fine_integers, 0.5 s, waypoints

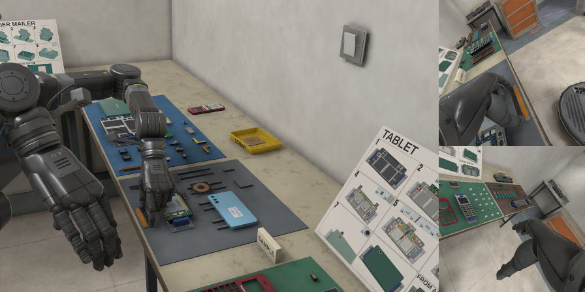R 431 -325 253, 0 0 -100, 88 -48 -1, 96, tips 15 -12 123, 21 106 124, 4 106 125, -13 107 122, -28 104 102. L 397 106 15, -15 -9 -98, -51 86 0, 48, tips 16 -4 124, 16 -91 125, 6 -44 70, -10 -40 63, -21 -39 56. Base. Camera 675 -837 647, -10 90 -42, 99 11 2
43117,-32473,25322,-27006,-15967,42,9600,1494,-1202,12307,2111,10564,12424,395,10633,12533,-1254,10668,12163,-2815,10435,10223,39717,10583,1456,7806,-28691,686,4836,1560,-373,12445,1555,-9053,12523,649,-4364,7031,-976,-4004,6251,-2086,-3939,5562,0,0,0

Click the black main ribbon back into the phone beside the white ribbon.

43118,-32468,25331,-27005,-15967,44,9600,1492,-1200,12307,2113,10562,12425,393,10631,12533,-1256,10666,12164,-2816,10434,10224,39678,10609,2641,7782,-28694,700,3443,1575,-2056,12406,1638,-7420,12489,651,-4367,6493,-970,-4050,5832,-2072,-3968,5269,4,11,0
